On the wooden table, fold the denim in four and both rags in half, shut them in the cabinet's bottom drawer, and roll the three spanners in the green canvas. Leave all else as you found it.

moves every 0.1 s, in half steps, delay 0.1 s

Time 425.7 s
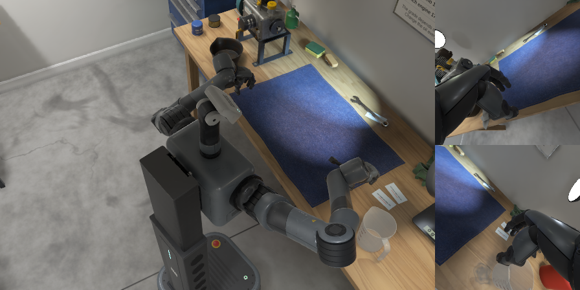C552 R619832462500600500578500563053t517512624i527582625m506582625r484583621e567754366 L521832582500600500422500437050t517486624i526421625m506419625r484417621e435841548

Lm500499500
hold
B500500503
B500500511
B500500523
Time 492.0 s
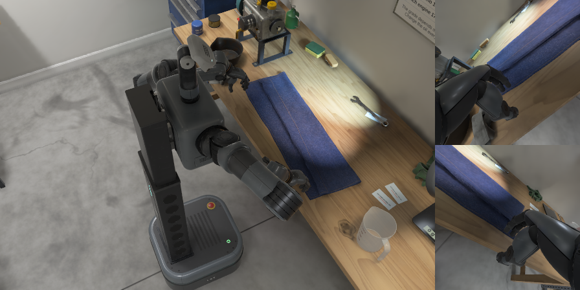C552 R568877488498600501594502535050t517513623i527580625m506580624r484580621e540771409 L519875626494600497406494465050t517487623i527420624m506420624r484420621e410839600

R532490586491500518500e569508564 L580494492495502516500
R532488583494502518500e561514565 L578490488493500515500
R532492583494502518500e557508570 L581492487493500515500
R536494584494502518500e551502581 L584496490493500515500
R538492585494502518500e545490589 L585496492495500513500
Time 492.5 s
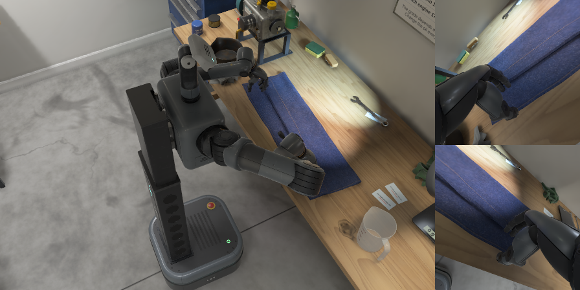C552 R577875511481598493592521534050t517513623i527580625m506580624r484580621e559772428 L541874623478597492408477467050t517487623i527420624m506420624r484420621e439842614

R533490584494502518500 L583496491495502513500
R532488583494502518500 L581494490496502515500
R532496576495502516500 L576498491495500513500
R533514556497500510500 L560514498497500508500
R531536529 L541536509
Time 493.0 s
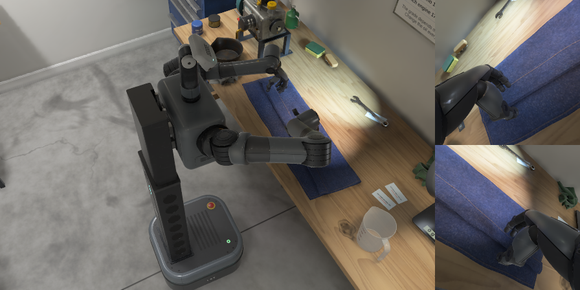C552 R587873532465593488588537531050t517513623i527580625m506580624r484580621e569770452 L562873621465593487413463469050t517486623i527420624m506420624r484420621e468840617

R527544514 L529544515
R527540511e506522528 L525540514
R518526506e504512518 L515524510
L505510504
hold
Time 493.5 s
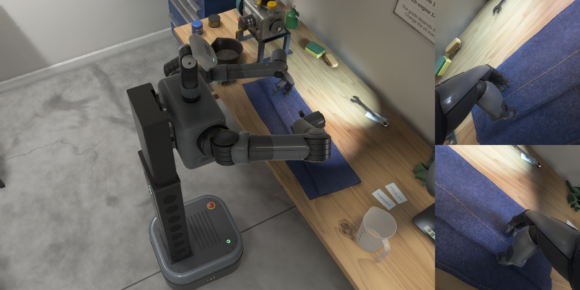C552 R594883536464593487587538531050t517513623i527580625m506580624r484580621e572776461 L569883624464593487413462469050t517486623i527420624m506420624r484420621e476839615

hold
hold
hold
hold
L500502500
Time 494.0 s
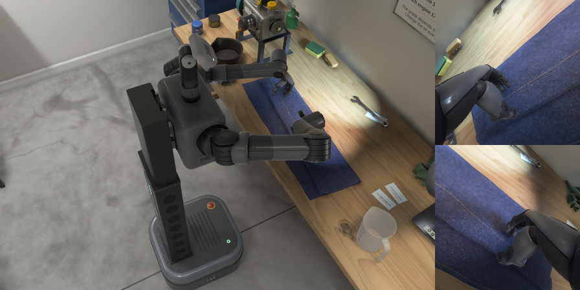C552 R593883536465593487587537531050t517513623i527580625m506580624r484580621e572776461 L569883624465593488412463469050t517486623i527420624m506420624r484420621e475839615

L500502500
L500504500
hold
L500504500
hold
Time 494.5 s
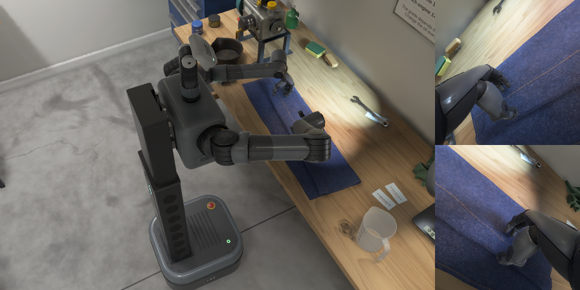C552 R593883536465593487587537531050t517513623i527580625m506580624r484580621e572776461 L569884624465593488412463469050t517486623i527420624m506420624r484420621e475839615

L498504499
hold
L500504500
hold
L500502500
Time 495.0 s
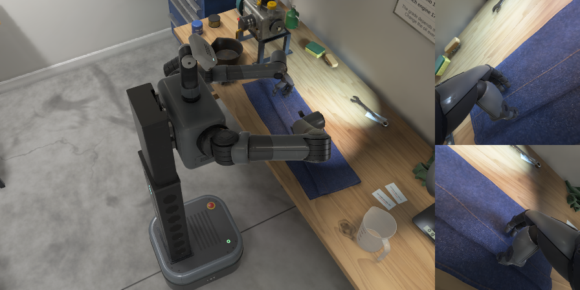C552 R593883536465593487587537531050t517513623i527580625m506580624r484580621e572776461 L569885624465593488412463469050t517486623i527420624m506420624r484420621e475839615

L500502500
L498504499
hold
L501504498
hold
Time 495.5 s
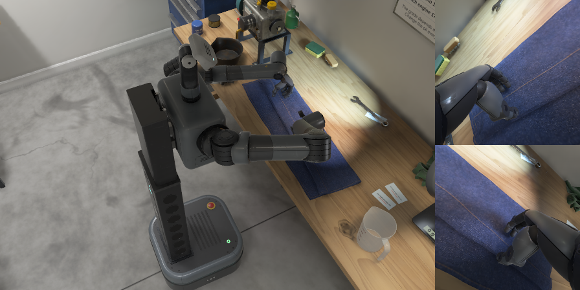C552 R593883536465593487587537531050t517513623i527580625m506580624r484580621e572776461 L569885624465593488412463469050t517486623i527420624m506420624r484420621e475839615

L500502500
L500502500
L500504500
L500504500
L500500500i500499500
hold
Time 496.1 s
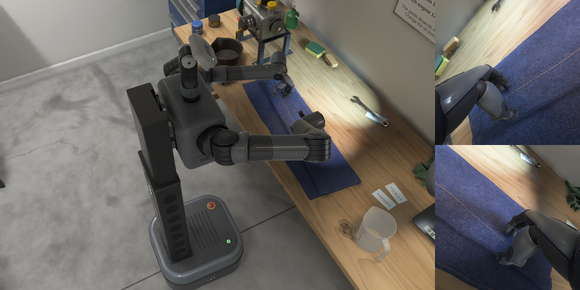C552 R593883536465593487587537531050t517513623i527580625m506580624r484580621e572776461 L569886624465593488412463469049t517486623i526421624m506420624r484420621e475840614

Li500498501
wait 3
Li500498500
R500502500
R500504500 L498500499i500497500
hold
R500502500
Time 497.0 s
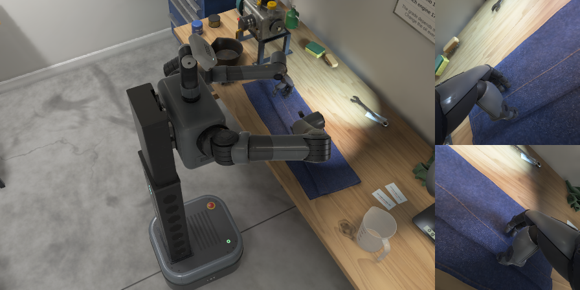C552 R593883536465593487587537531050t517513623i527580625m506580624r484580621e572777461 L569886624465593488412463469050t517486623i527420625m506420624r484420621e475840615

R500504500 L500502500
hold
R500504500
hold
R500504500 Li500498499
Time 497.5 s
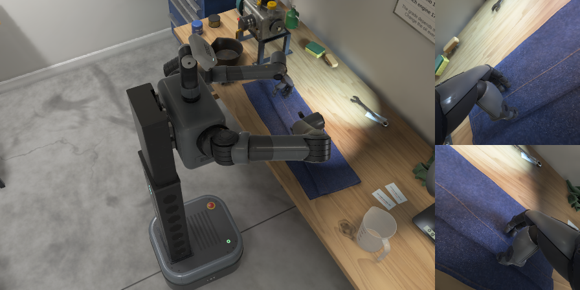C552 R593884536465593487587537531050t517513623i527580625m506580624r484580621e572777461 L569886624465593488412463469050t517486623i527420625m506420624r484420621e475840615

hold
R502504501
L500500500i500498500
R500502500
R500504500 Li500498501
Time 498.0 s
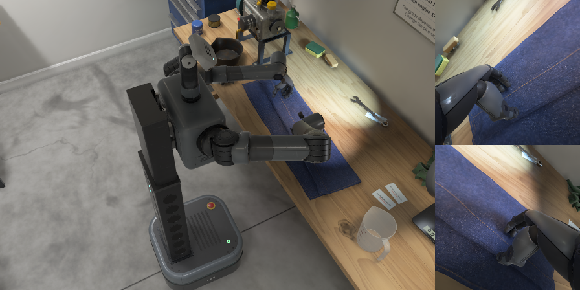C552 R593885536465593487587537531050t517513623i527580625m506580624r484580621e572778462 L569886624465593488412463469050t517486623i527420624m506420624r484420621e475840614

hold
R500504500
R500504500
R500504500
R500504500
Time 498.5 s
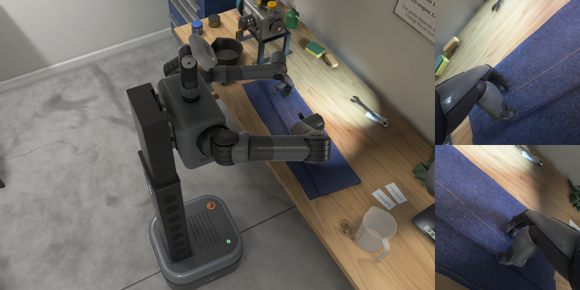C552 R593886536465593487587537531050t517513623i527580625m506580624r484580621e572779462 L569886624465593488412463469050t517486623i527420625m506420624r484420621e475840615

hold
R500504500
hold
R500504500
Li500499500
R500500500 L500500500
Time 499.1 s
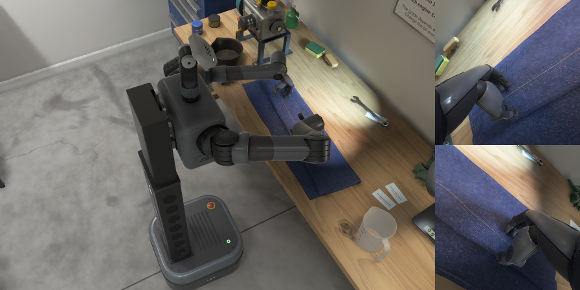C552 R593887536465593488588537531050t517513623i527580624m506580624r484580621e572779462 L569886624465593488412463469050t517486623i527420625m506420624r484420621e475840615

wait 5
R494498498 L496498499
R490498497i500501501 L491496495
R487498495 L487498495
R487498495 L484498495i500501500
R485500493i500499499 L482498494
